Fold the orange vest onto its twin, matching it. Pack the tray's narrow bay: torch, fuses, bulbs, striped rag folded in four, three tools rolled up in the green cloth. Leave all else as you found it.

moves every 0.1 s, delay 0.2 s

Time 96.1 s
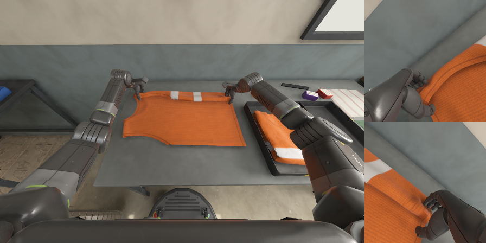C553 R574631392500600501501499600056t515511624i521582625m504582625r488583622l473585610e602579293 L434631401500600500499500400056t515489624i521418626m504417626r488417622l473415609e424591300 E500550

hold
R499499497 L500499496
R499498494 L500499494
R500498491e507497496 L499499490
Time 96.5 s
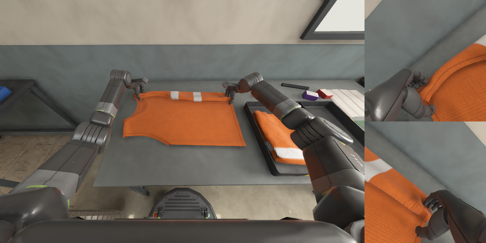C553 R574631391500600500501500600056t515511624i521582625m504582625r488583622l473585610e602579293 L434631401500600500499500400056t515489624i521418626m504417626r488417622l473415609e424592299 E500550

R500497488 L499498487
R499497485 L499498483
R499497482 L499498480499500499500
R499495482 L499496480
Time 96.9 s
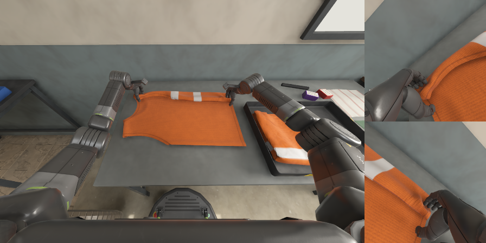C553 R574631388500600500501500600056t515511624i521582625m504582625r488583622l473585610e605579291 L434631397500600500499500400056t515489624i521418626m504417626r488417622l473415609e422595297 E500550

R500494482 L498494480e487508488
R500491483 L499492481
R499489484 L499490482
R499486486 L500487485
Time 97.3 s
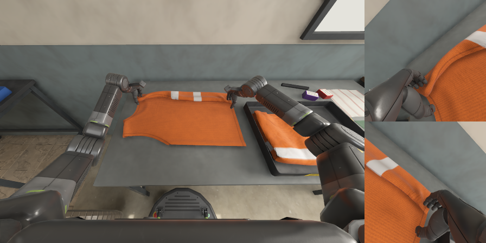C553 R574629381500600500501500600056t515511624i521582625m504582625r488583622l473585610e610579287 L433630389500600500499500400056t515489624i521418626m504417626r488417622l473415609e418599292 E500550

R499485487 L499485486
R499484488 L499484487
R499484489 L499483488
R499486491 L499485490
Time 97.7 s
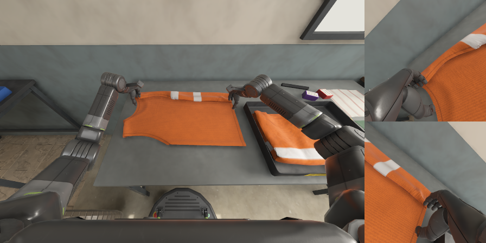C553 R574624376500600500501500600056t515511624i521582625m504582625r488583622l473585610e614577283 L433625384500600500499500400056t515489624i521418626m504417626r488417622l473415609e414601288 E500550

R499487494 L499486493
R499490495 L499490495
R500492497 L499491496
R500495498
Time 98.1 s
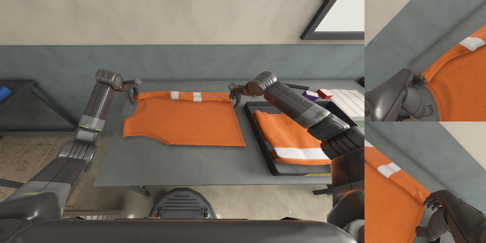C553 R573619373500600500501500600056t515511624i521582625m504582625r488583622l473585610e616575282 L433619380500600499499499400056t515489624i521418626m504417626r488417622l473415609e411601287 E500550

hold
hold
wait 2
R499499499
hold
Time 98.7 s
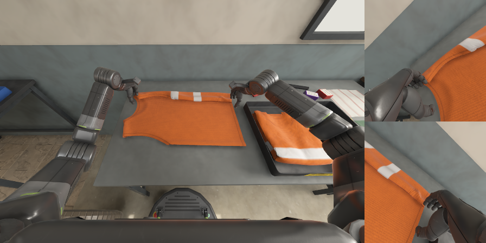C553 R573618372500600500501500600056t515511624i521582625m504582625r488583622l473585610e616575281 L433618380500600499499499400056t515489624i521418626m504417626r488417622l473415609e411601287 E500550

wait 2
R499499492t500506500i500495500m500495500r500495500l500497500 L500499493t500494500i500505500m500505500r500505500l500505500
R499499485 L499499485
R499499476500501500500i500495500m500495500r500495500l500497500 L498499476501500500500t500495500i500505500m500505500r500505500l500505500
R499499469t500504500i500498500m500499500r500497500l500496500 L498499469t500495499m500502499r500503500l500503500
R498500459t501518497i500491499m500495499 L498500461t501482497i500510499m500505499
